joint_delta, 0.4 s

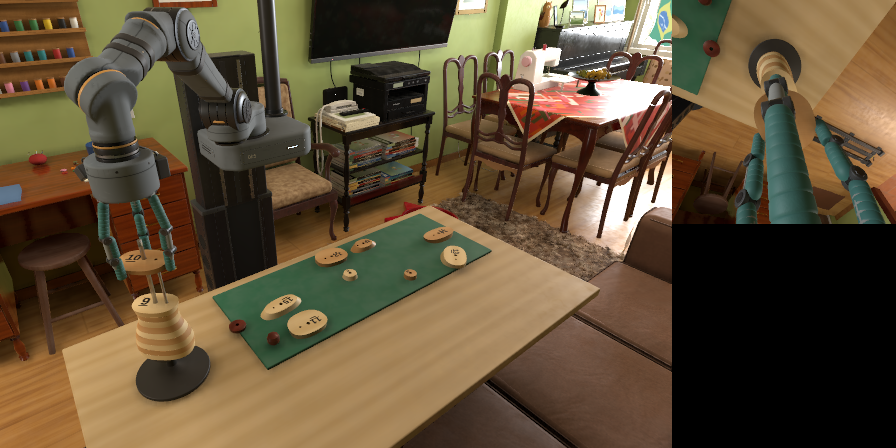R joints 37 7 41 71 -24 81 -141, 504 -404 1090, 0 0 -100, 96 -27 0, 76. Torso joints 866. Base. Camera 1224 -502 1526, -71 51 -49, 58 81 -1

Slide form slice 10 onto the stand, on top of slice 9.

R488517545566548360544492 B500500500
